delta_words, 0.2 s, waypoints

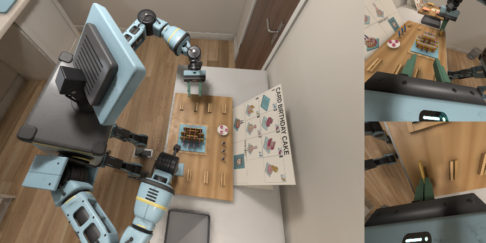R -68 830 118, 0 100 0, 99 0 -12, 1. L 43 758 495, -1 38 -93, -100 1 1, 44. Base. Camera 898, -2 91 41, 100 3 0

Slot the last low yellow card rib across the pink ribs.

R right 6 up 18 away 9 cw 6 close 1 L right 0
